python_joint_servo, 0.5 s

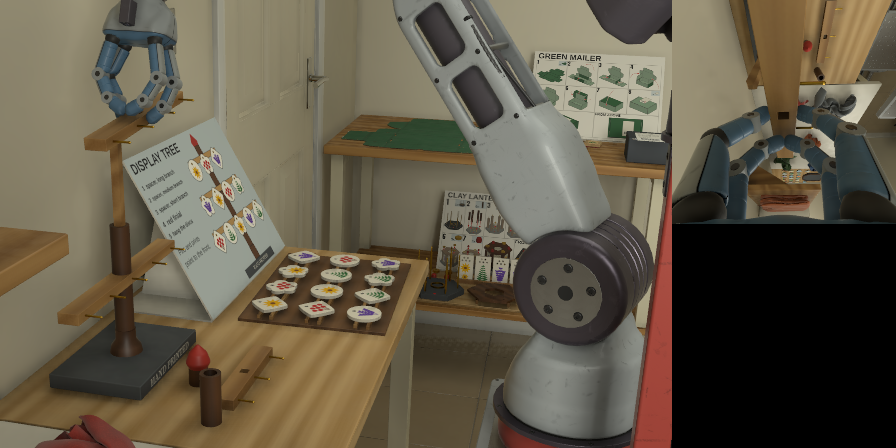R joints 17 30 64 19 93 161, 886 -100 393, -1 34 -94, -100 -3 -1, 25, tips 18 -21 147, 18 20 146, -18 7 143, -18 -7 142. Torso joints 385. Base. Camera 315 976 614, 25 -92 -30, -96 -27 2
arm.servo_j([0.300, 0.523, 1.109, 0.325, 1.617, 2.807])
arm.gripper.move(0.025)
arm.move_thumb(0.018, -0.021, 0.147)
arm.move_index(0.018, 0.020, 0.146)
arm.move_middle(-0.018, 0.007, 0.143)
arm.move_ring(-0.018, -0.007, 0.142)
torso.move(0.385)
base.move(0.000, 0.000, 0.000)

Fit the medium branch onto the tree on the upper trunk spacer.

arm.servo_j([0.311, 0.632, 0.940, 0.359, 1.688, 2.820])
arm.gripper.move(0.009)
arm.move_thumb(0.018, -0.010, 0.143)
arm.move_index(0.018, 0.005, 0.140)
arm.move_middle(-0.018, 0.004, 0.141)
arm.move_ring(-0.018, -0.004, 0.141)
